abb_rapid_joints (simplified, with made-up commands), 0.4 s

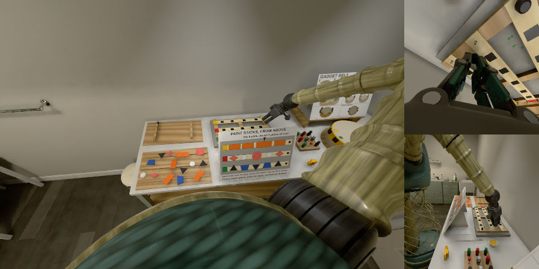R joints 157 70 -25 93 -49 -22 -31, 578 -788 93, 37 7 -93, -15 99 1, 13. Torso joints 823. Base. Head -27 50. Camera 118 -51 818, 58 -29 -77, -45 -89 -1
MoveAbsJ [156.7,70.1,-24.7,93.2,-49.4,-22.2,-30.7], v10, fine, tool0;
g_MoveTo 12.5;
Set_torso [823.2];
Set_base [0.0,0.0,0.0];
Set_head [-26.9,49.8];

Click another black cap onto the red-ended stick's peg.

MoveAbsJ [156.9,67.3,-26.3,95.6,-49.4,-20.0,-29.0], v30, fine, tool0;
g_MoveTo 0.0;
Set_base [-0.1,0.1,0.0];
